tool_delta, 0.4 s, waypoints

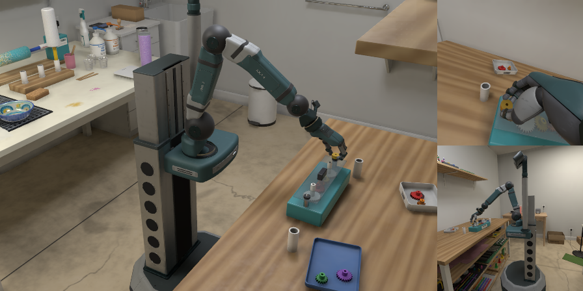R 422 811 1418, 29 92 28, 70 0 -71, 19, tips 12 30 124, 25 63 126, 6 65 125. Base. Camera 925, 0 48 88, 100 0 0

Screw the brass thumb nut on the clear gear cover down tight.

R500501500506481480504t500497500i500503500m500503500 B500500500
